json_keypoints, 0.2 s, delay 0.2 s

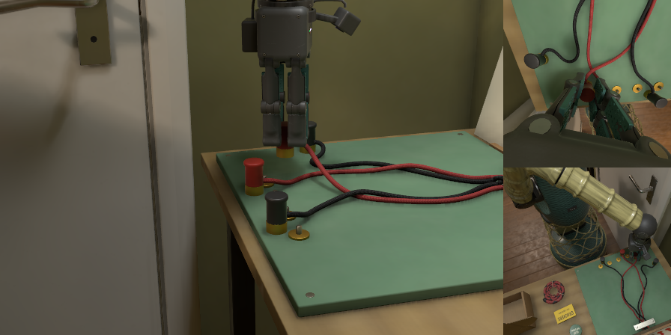R 644 144 64, 0 -1 -100, -46 -89 1, 19. Camera 354 -621 323, 29 89 -36, 95 -31 -2
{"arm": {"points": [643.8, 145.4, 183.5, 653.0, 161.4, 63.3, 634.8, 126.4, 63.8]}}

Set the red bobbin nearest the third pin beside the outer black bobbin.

{"arm": {"points": [659.1, 191.2, 163.9, 669.0, 200.9, 43.8, 650.0, 180.1, 43.9]}}
